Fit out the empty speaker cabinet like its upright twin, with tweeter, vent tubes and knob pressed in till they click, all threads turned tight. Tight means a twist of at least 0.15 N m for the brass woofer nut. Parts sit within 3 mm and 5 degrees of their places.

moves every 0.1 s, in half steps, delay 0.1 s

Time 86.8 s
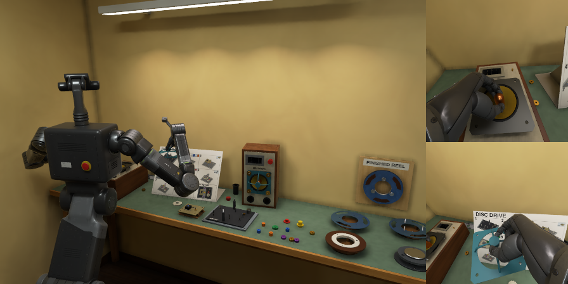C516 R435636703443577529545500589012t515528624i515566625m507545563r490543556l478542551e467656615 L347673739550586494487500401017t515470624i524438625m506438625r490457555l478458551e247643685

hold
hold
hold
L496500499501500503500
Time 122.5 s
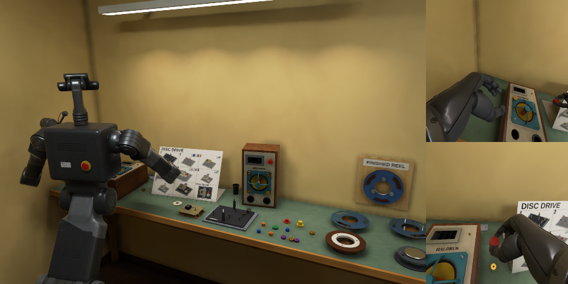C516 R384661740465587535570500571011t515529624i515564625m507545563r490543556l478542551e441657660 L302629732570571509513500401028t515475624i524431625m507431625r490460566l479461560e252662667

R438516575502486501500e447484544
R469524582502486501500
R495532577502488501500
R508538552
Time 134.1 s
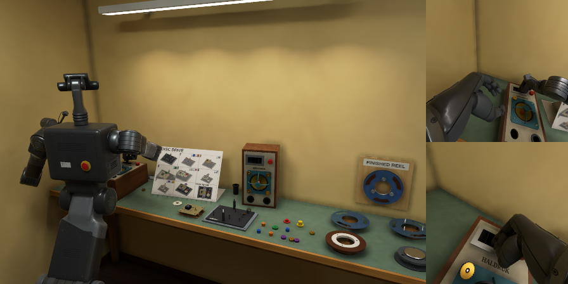C516 R354678768476597509538501592000t521544580i518546624m506544574r490540566l478539560e414635685 L303628731570571509513500401028t515475624i524431625m507431625r490460566l479461560e252662667

R501506496500500500500
hold
Ri499504501
R503506499
R504508501e499494504
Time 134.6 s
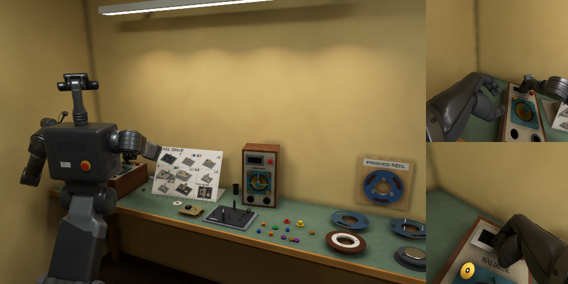C516 R354678768476597509538501593000t521544580i518545624m506544574r490540566l478539560e414635685 L303628731570571509513500401028t515475624i524431625m507431625r490460566l479461560e252662667

R505508504e499492504
R504508501i499507502e499496502
Ri499509503
hold
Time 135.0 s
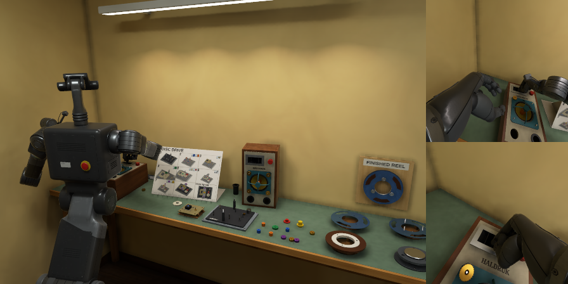C516 R354679769476597509538501593000t521544580i518544623m506544574r490540566l478539560e414633686 L303628731570571510513500401028t515475624i524431625m507431625r490460566l479461560e252662667

hold
R503514499
R503520499i498510503e498500499
R503526499e497498501
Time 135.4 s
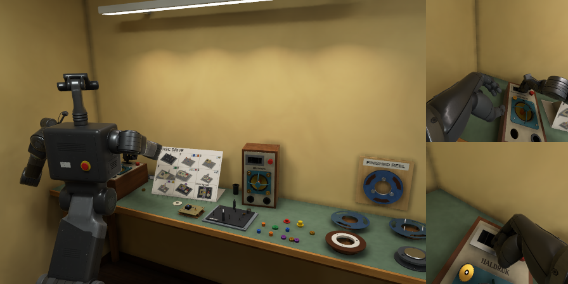C516 R355679769475596510538500593000t521544580i518544623m506544574r490540566l478539560e415633686 L303628731570571510513500401028t515475624i524431625m507431625r490460566l479461560e252662667

R503532499i498512503e497500501
R503538497e496508499
R501542496e493514495
R501548498i497515504e493514495
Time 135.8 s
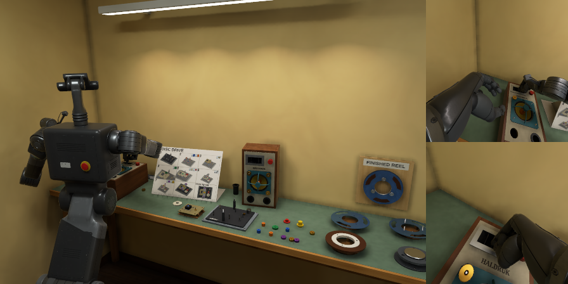C516 R355679769475596511538500593000t521543580i518543623m506544574r490540566l478539560e415632686 L303628730570571510513500401028t515475624i524431625m507431625r490460566l479461560e252662667

R501554498i497516505e493512497
R502502505500500500500i497518505
R500502504
Ri497514504
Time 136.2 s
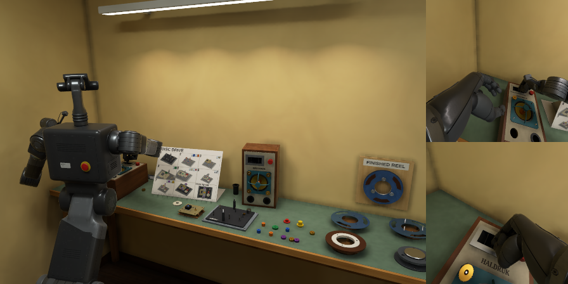C516 R355678770475596511537499593000t521544580i517551625m506544574r490540566l478539560e415630687 L303628731570571510513500401028t515475624i524431625m507431625r490460566l479461560e252662667

Ri498511502
hold
Ri498510502
R506502496i499507502
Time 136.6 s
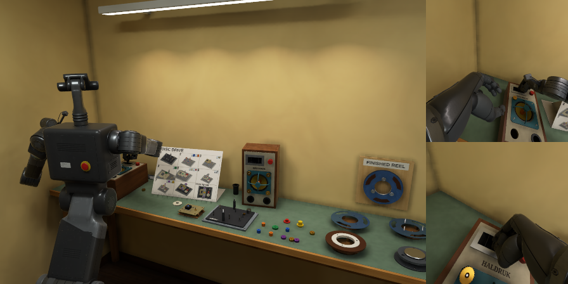C516 R354678770475596512538499593000t521544580i516553626m506544574r490540566l478539560e415630687 L302628731570571510513500401028t515475624i524431625m507431625r490460566l479461560e252662667

R507490494i499506501
R508476495i499503501
R505462498i500501500
R501468496i501494499
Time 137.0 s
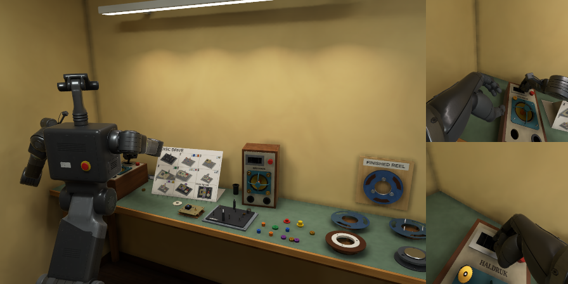C516 R355675770475596511538499593000t521544580i516558627m506544574r490540566l478539560e417630687 L303628732570571509513500401028t515475624i524431625m507431625r490460566l479461560e252662667

Ri502489497
Ri501492498
hold
hold
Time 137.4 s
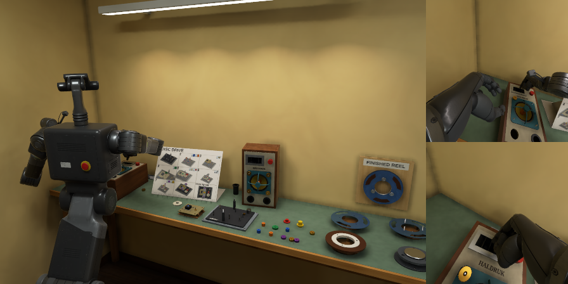C516 R355673769475596511538499593000t521544580i517548625m506543574r490540566l478539560e417628687 L303628731570571509513500401028t515475624i524431625m507431625r490460566l479461560e252662667

Rt500500504i500504501m500500502
Rt499496521i500518504m500501515
Rt497477540i500537504m499518538
Rt495455539i504550500m500549547l501500500
Rt496451523i506536498m501558534
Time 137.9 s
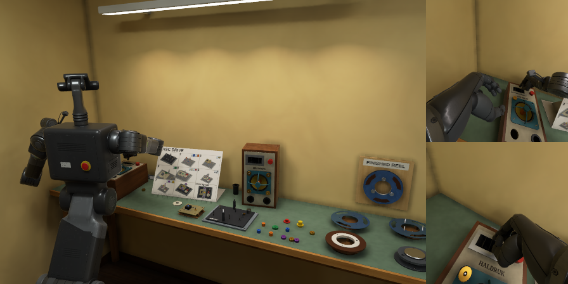C516 R355673769475596511538499593000t520540601i517564628m505545592r490540566l478539560e417628687 L303628731570571509513500401028t515475624i524431625m507431625r490460566l479461560e252662667

Rt498466505m502546513
Rt499483498i504510497
Rt499492498m500508499
hold
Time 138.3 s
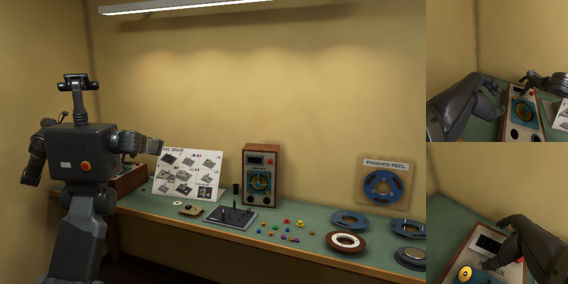C516 R355673769475596511538499593095t516492624i523601626m506604626r490540566l478539560e417628687 L303628732570571509513500401028t515475624i524431625m507431625r490460566l479461560e252662667

hold
Ri500501500
R502490494t500503501i500496501m500496500
R497468486499498497500t500505501m500495500
R495442474500496496500i500495501m500494500
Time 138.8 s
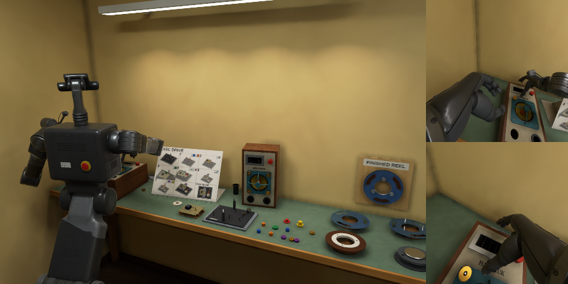C516 R355672769475596511538499593096t515488623i524605624m506606625r490540566l479539560e418628687 L303628732570571509513500401028t515475624i524431625m507431625r490460566l479461560e252662667

R496418464498496493500t500504500
R502402456498494493500t500506502i500497501m500497501
R515400448499492491500t500502500i500498500m500498500
R533408446497492490500t500502500i500498500m500498500e540456500
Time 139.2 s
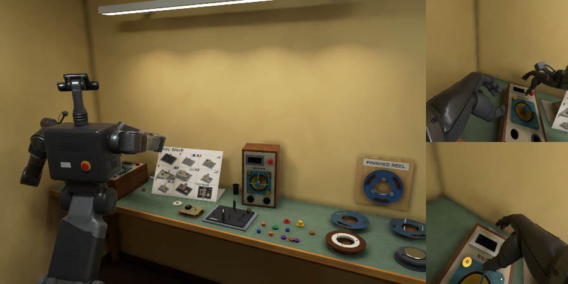C516 R354657763479597510535498594091t515494624i524600626m506600625r490540566l479539560e421622689 L303628731570571509513500401028t515475624i524431625m507431625r490460566l479461560e252662667

R559424445497494490500t500504500m500498500e559458492
R580442447497494490500t500499500i500499500m500498500e573468482
R594458450497494490500t500500499i500498500
R601468452496492492500t500499499i500498500m500498500
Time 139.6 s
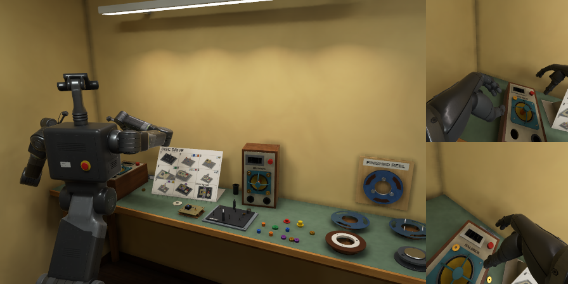C516 R368640750486599508529497596086t515497625i524597626m506597625r490540566l479539560e437614685 L303628731570571509513500401028t515475624i524431625m507431625r490460566l479461560e252662667

R605474454496492492500t500499500i500501500m500499500
R604480456497494490500t500504501i500498500m500496500r500500499l500501499
R605484458497494490500t500502500m500498500r500500501l500501500e580488445
R608488457497494490500t500501500i500499500m500499500r500500501e581488436
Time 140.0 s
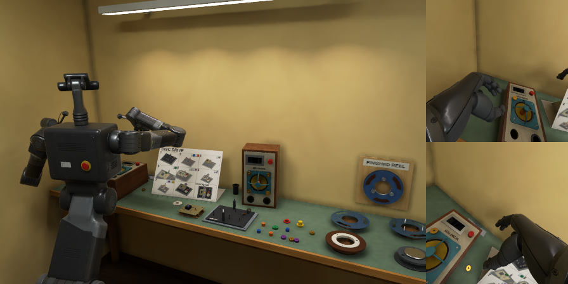C516 R387636742491599506525496597085t515496625i524597626m506595625r490540566l478539559e451613678 L303628731570571509513500401028t515475624i524431625m507431625r490460566l479461560e252662667

R608488457498494493500t500505500i500498500m500497500r500500499l501500499e580490428
R606492461498494493500t500502499m500498500r500500499l501500500
R608492461497494490500i500497500r500499500
R606494461497494490500t500501499i500498500m500499500r500500501
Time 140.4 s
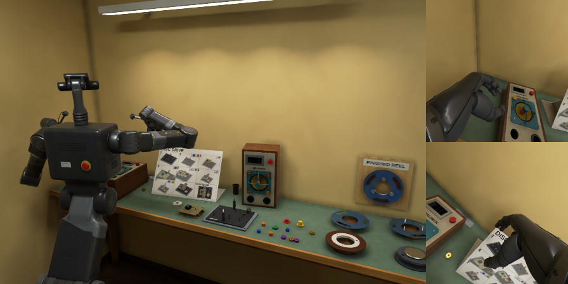C516 R410633734497600505520496598076t515501625i524593626m506592625r490540565l479539559e468611663 L303628731570571509513500401028t515475624i524431625m507431625r490460566l479461560e252662667

R606496463499494491500t500503500m500497500r500501500
R606498463499494491500m500498500r500501500
R606498463499492491500t500504500
R605498465496492492500t500508500i500497500m500497500r500500498l500500498
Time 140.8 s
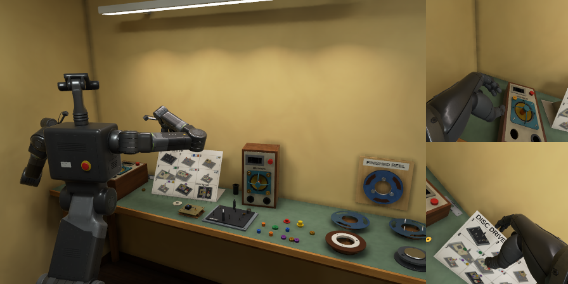C516 R433633726504600504515496599073t515503624i524592626m506590625r490541566l479539559e479610646 L303628731570571509513500401028t515475624i524431625m507431625r490460566l479461560e252662667

R605498465496494492500t500501500i500501500m501500500r500499500l500499500e527482416
R607500465499494491500t500504500i500498500m500497500
R609500466499494491500t500498500i500497500m500499500r500500501l500500501
R604502466499494491500t500499500i500498500m500498500
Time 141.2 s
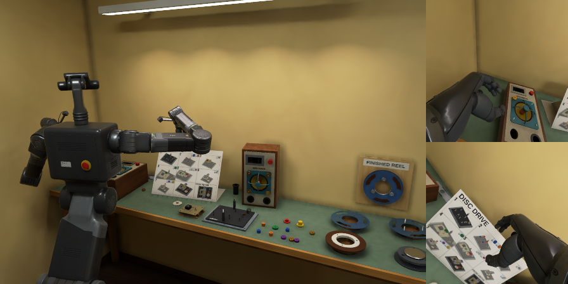C516 R456633719510600503510497599067t515507624i524591626m506588625r490540565l479539559e486607627 L303628731570571509513500401028t515475624i524431625m507431625r490460566l479461560e252662666

R606502467499494491500t500501500i500501500
R608504468497494490500t500501500i500498500m500498500
R606506469497494490500t500503500i500499500
R606506469499494491500t500507500i500496500m500497500r500500498l500500498
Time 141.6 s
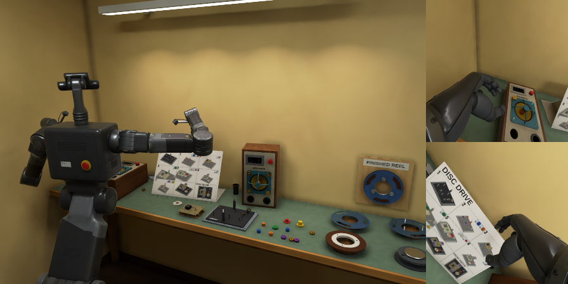C516 R479634712516599502505497600065t515508624i524589626m506586625r490540566l479539559e487604613 L303628731570571509513500401028t515475624i524431625m507431625r490460566l479461560e252662666

R609508470499494491500t500501500m500499500r500500501l500500501
R608512474500494489500t500502500i500499500m500498500r500500501l501500500
R605518477500494489500t500506500i500497500m500495500r500500499l501500499
R605524482497494490500t500501500i500498500m500498500r499500500l501500500
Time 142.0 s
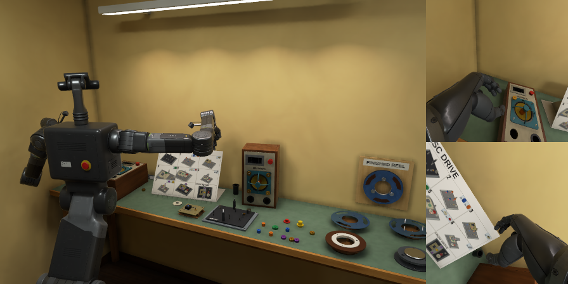C516 R502636706522598502500498600059t515511624i524586626m506584625r490540566l479539559e487602605 L303628731570571510513500401028t515475624i524431625m507431625r490460566l479461560e252662666

R603536492497494490500t500501500i500499500m500499500r499500500l500500501
R592552505498494489500t500505499i500497499m500497499r500500499l500500499
R568570523498494489500t500499500i500497500m500499500r500500501l500500501
R545582538498492489500i500498500
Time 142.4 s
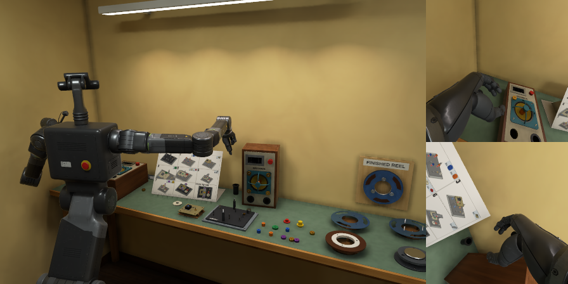C516 R526646705529596502495500600050t515516624i524582625m506580625r490540565l479539559e487606610 L303628731570571510513500401028t515475624i524431625m507431625r490460566l479461560e252662666

R523586541499494491500i500499500r500500501l500500501e498526546
R510586536500496494500i500499500
R503576520
R497578507
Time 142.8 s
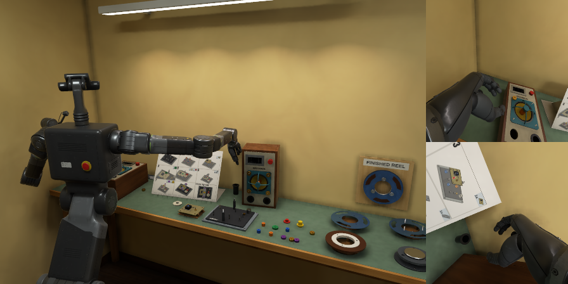C516 R532662712533594502491501600052t515513624i524581625m506581625r490540566l478539560e487610617 L303628731570571509513500401028t515475624i524431625m507431625r490460566l479461560e252662667

R497576501
R496572499
R498562499
R497550501
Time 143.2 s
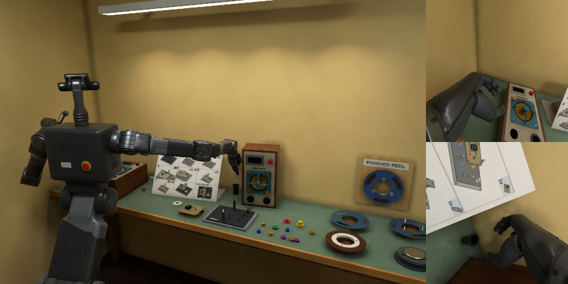C516 R532678713533594503491500600052t515513624i524580625m506581625r490540566l478539560e486616620 L303628731570571510513500401028t515475624i524431625m507431625r490460566l479461560e252662667

R497526501
hold
hold
hold
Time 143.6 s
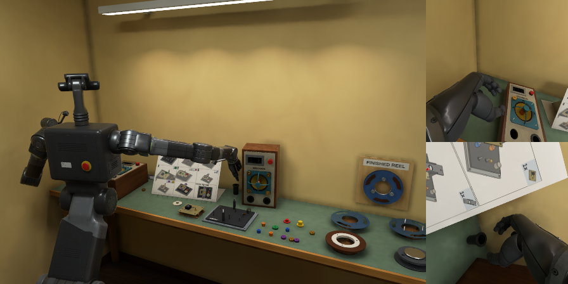C516 R532686713533594503491500600052t515513624i524580625m506581625r490540566l478539560e485619622 L303628731570571510513500401028t515475624i524431625m507431625r490460566l479461560e252662667

R498496499
hold
R496496500
hold
R497496501
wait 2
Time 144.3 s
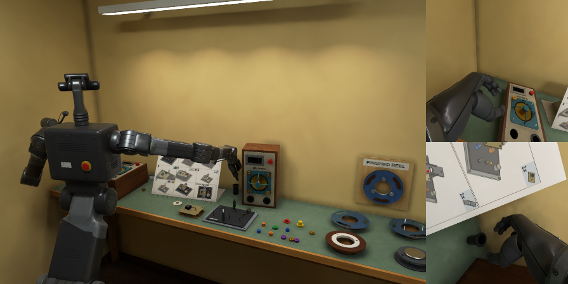C516 R531685713533594503491500600052t515513624i524580625m506581625r490540566l478539560e485618622 L303628731570571510513500401028t515475624i524431625m507431625r490460566l479461560e252662667

R495518502499500497500
R492540504
R492550504501498498500
R495546502
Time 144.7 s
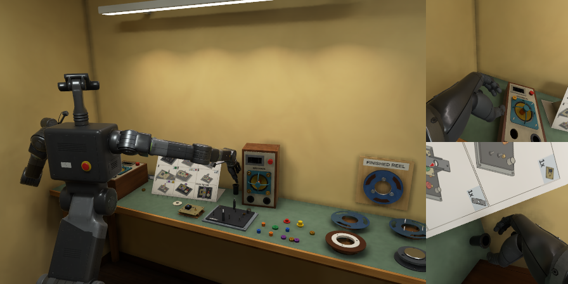C516 R531691713534594502491501600052t515513624i524580625m506581625r490540566l478539560e484620623 L303628731570571510513500401028t515475624i524431625m507431625r490460566l479461560e252662667

R496542500
R497532501
R498524499
R498518499
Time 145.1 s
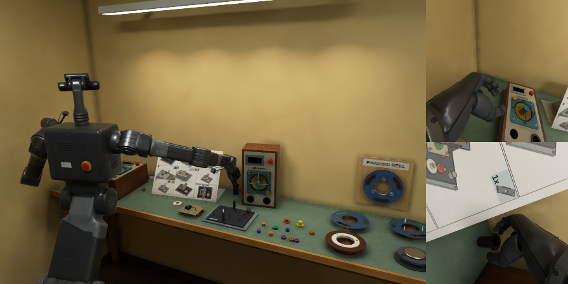C516 R530700714535594503490500600052t515513624i524580625m506581625r490540566l478539560e482626626 L303628731570571509513500401028t515475624i524431625m507431625r490460566l479461560e252662667

hold
R498502499
hold
Rt500506500i500494500m500494500
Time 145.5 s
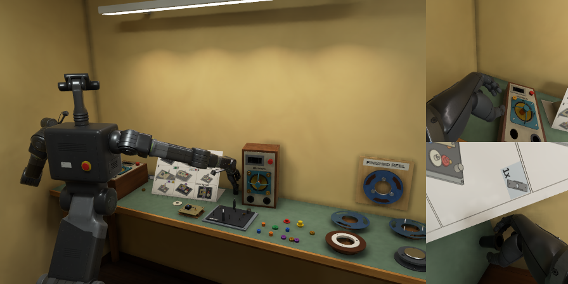C516 R530702714535594503490500600052t515513624i524580625m506581625r490540566l478539560e482627626 L303628731570571510513500401028t515475624i524431625m507431625r490460566l479461560e252662667

Rt500511500i500489500m500489500
Rt500512500i500488500m500488500
Rt500511500i500487500m500488500
Rt500509500i500494500m500495500
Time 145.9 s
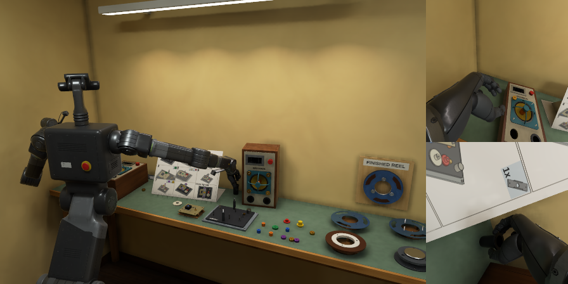C516 R530702713535594503490500600031t515524625i524569626m506570625r490540566l478539560e482627626 L303628731570571510513500401028t515475624i524431625m507431625r490460566l479461560e252662667

Rt500500499i500499500m500499500
Rt501505498i499498499m500498498r500500499l500500499
Rt501510497i499495498m500495497r500500497l501500497
Rt501513497i499494498m500494497
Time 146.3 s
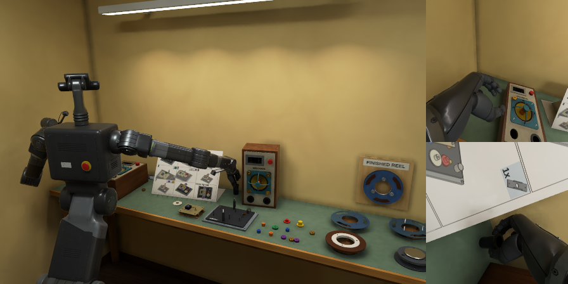C516 R530702713535594503490500600028t515524624i524567626m506568625r490540566l478539559e482627626 L303628731570571510513500401028t515475624i524431625m507431625r490460566l479461560e252662667

Rr500500497
Ri499494498m500494498r500500497l501501498
Rl501500498
Rr500500497l500500498
Rr500500497l500500498
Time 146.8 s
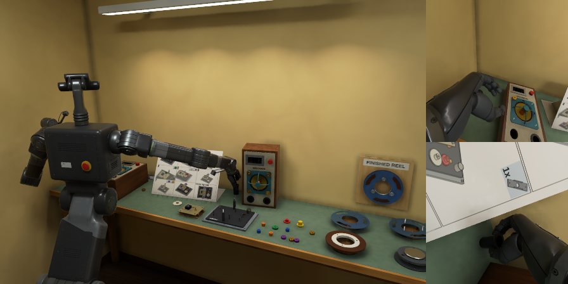C516 R530702713535594503490500600027t515525624i524567625m506567625r490540562l479540555e482627626 L303628731570571509513500401028t515475624i524431625m507431625r490460566l479461560e252662667

hold
R497486501r500501497l500501498
R497464501
R498442499
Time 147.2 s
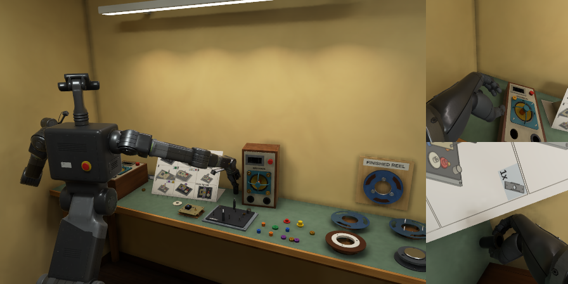C516 R530700714535594503490500600027t515525624i524567625m506567625r490540558l479540553e482626626 L303628731570571509513500401028t515475624i524431625m507431625r490460566l479461560e252662667

R498428499r500501499l500501499
R498418499e513458481
R498416499
R498412499r499501499l500501499
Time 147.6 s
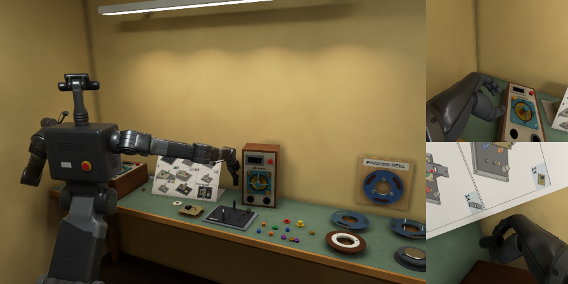C516 R530685714535594503490500600027t515525624i524567625m506567625r490541557l478541552e485619622 L303628731570571509513500401028t515475624i524431625m507431625r490460566l479461560e252662667

R496414500
R495412496
R490408486
R480404473499498502500
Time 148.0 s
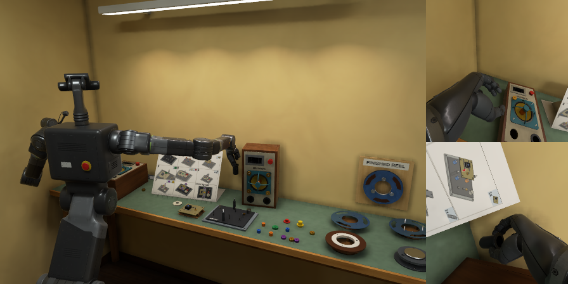C516 R530667713535594503490500600027t515525624i524567625m506567625r490542556l478542551e486613618 L303628731570571509513500401028t515475624i524431625m507431625r490460566l479461560e252662667

R468406460500496500500
R449410453500496500500
R429422456500496500500
R411438469499496502500
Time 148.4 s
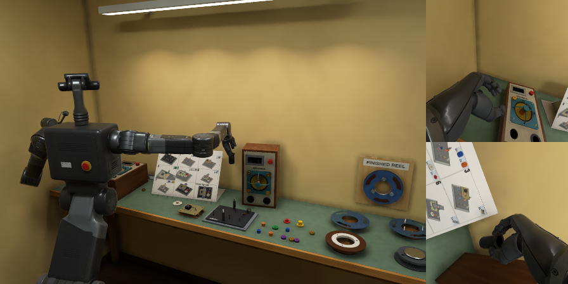C516 R519646703535594504488500599027t515525624i524567625m506567625r490542556l478542551e487603603 L303628731570571510513500401028t515475624i524431625m507431625r490460566l479461560e252662667

R396456480499494502500
R388470490
R384480495499496502500
R384486497499496502500
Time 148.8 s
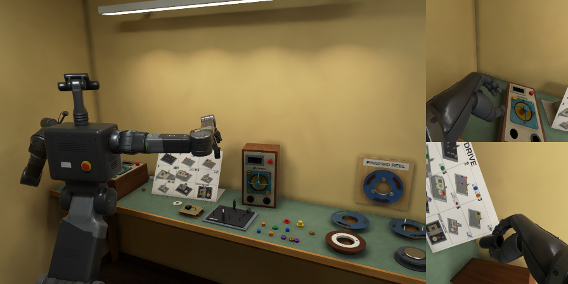C516 R500639700535594505485500599027t515525624i524567625m506567625r490542556l478542551e486600597 L303628731570571510513500401028t515475624i524431625m507431625r490460566l479461560e252662667

R384488497500494500500
R383490499
R384494502499496502500
R381496505499494502500
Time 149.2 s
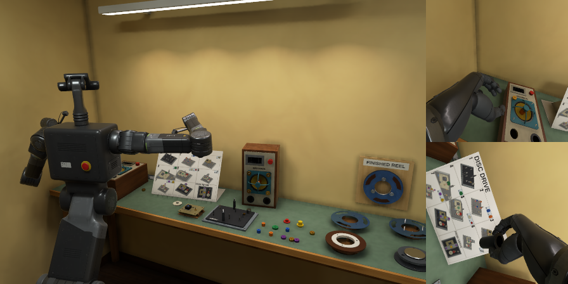C516 R473637699535594507482500598027t515525624i524567625m506567625r490542556l478542551e487601600 L303628731570571510513500401028t515475624i524431625m507431625r490460566l479461560e252662667

R383496503
R409496502500496500500e505512551
R456498503
hold
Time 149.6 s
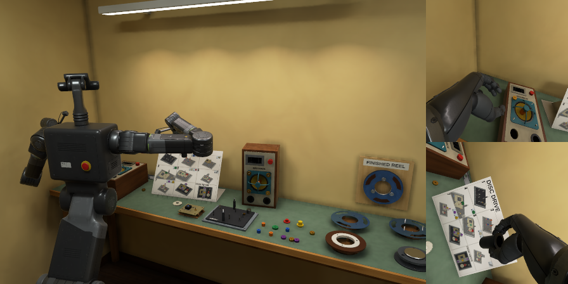C516 R454636700535593508479500598027t515525624i524567625m506567625r490542556l478542551e487604609 L303628731570571509513500401028t515475624i524431625m507431625r490460566l479461560e252662667

hold
hold
hold
hold
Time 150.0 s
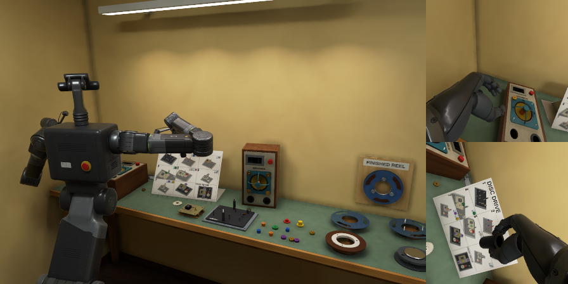C516 R455636700534594508479500598027t515525624i524567625m506567625r490542556l478542551e488604609 L303628731570571510513500401028t515475624i524431625m507431625r490460566l479461560e252662667

R501502503
hold
hold
hold
R452500501500498500500
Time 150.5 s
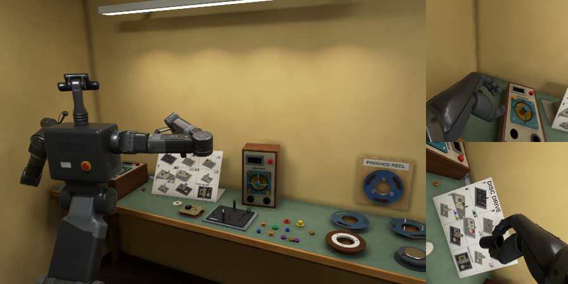C516 R455637700534594507479500598027t515525624i524567625m506567625r490542556l478542551e487604609 L303628731570571510513500401028t515475624i524431625m507431625r490460566l479461560e252662667

R405500503
R378502506500496500500
R379504508498496499500
R382508507498494499500e468522625
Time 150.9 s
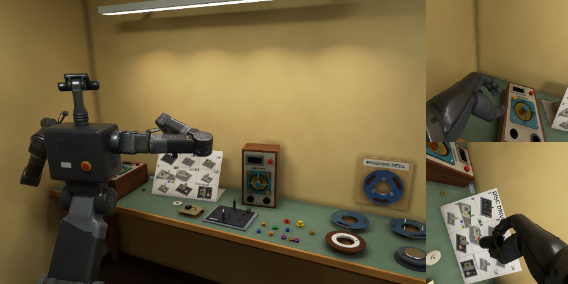C516 R439637700534594508477500597027t515525624i524567625m506567625r490542556l478542551e487608622 L303628731570571510513500401028t515475624i524431625m507431625r490460566l479461560e252662667

R386510507e458516623
R386514507499496502500
R388520509499496502500
R391530511500496500500
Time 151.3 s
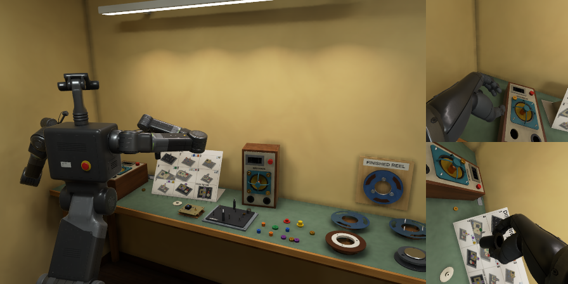C516 R415640702534594509474500597027t515525624i524567625m506567625r490542556l478542551e477612649 L303628731570571510513500401028t515475624i524431625m507431625r490460566l479461560e252662667

R394538514500494500500
R402552517500494500500
R416564520500496500500e430536555
R438584524500496500500
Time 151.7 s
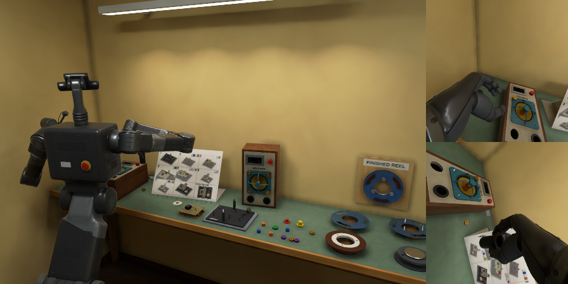C516 R392648705534594510471501596027t515525624i524567625m506567625r490542556l478542551e460619669 L303628731570571509513500401028t515475624i524431625m507431625r490460566l479461560e252662667

R466596528502494501500
R491606529
R510608529502496501500
R517604528500496500500e512536473
